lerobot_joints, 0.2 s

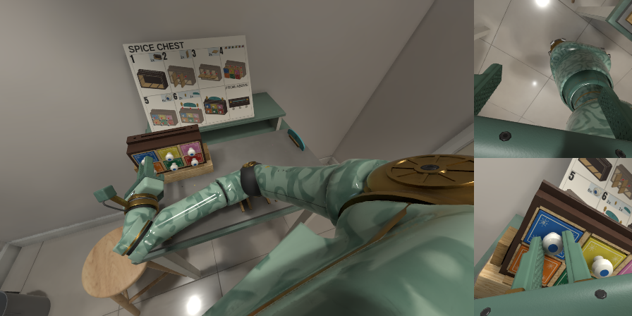R joints 59 3 -85 95 9 -136 -85, 550 -13 947, 94 -33 0, -25 -71 66, 22. L joints 143 71 -100 139 164 -124 112, 307 274 1086, 0 0 -100, 0 -100 0, 110. Torso joints 272. Base. Head -37 49. Camera 156 -47 1304, 53 -40 -75, -61 -80 0
{"right_j1.pos": 58.7, "right_j2.pos": 3.4, "right_j3.pos": -85.0, "right_j4.pos": 94.7, "right_j5.pos": 8.8, "right_j6.pos": -136.4, "right_j7.pos": -84.9, "right_grip.pos": 20, "left_j1.pos": 142.6, "left_j2.pos": 71.3, "left_j3.pos": -100.5, "left_j4.pos": 138.5, "left_j5.pos": 164.5, "left_j6.pos": -123.5, "left_j7.pos": 111.9, "left_grip.pos": 100, "t1.pos": 271.7, "forward.pos": 0.0, "left.pos": 0.0, "turn_left.pos": 0.0, "pan.pos": -37.2, "tilt.pos": 48.5}

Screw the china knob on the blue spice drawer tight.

{"right_j1.pos": 54.5, "right_j2.pos": 2.9, "right_j3.pos": -80.7, "right_j4.pos": 94.6, "right_j5.pos": 0.1, "right_j6.pos": -130.5, "right_j7.pos": -62.7, "right_grip.pos": 17, "left_j1.pos": 142.6, "left_j2.pos": 71.2, "left_j3.pos": -100.5, "left_j4.pos": 138.5, "left_j5.pos": 164.4, "left_j6.pos": -123.5, "left_j7.pos": 111.9, "left_grip.pos": 100, "t1.pos": 271.8, "forward.pos": 0.1, "left.pos": 0.0, "turn_left.pos": 0.0, "pan.pos": -37.1, "tilt.pos": 48.5}
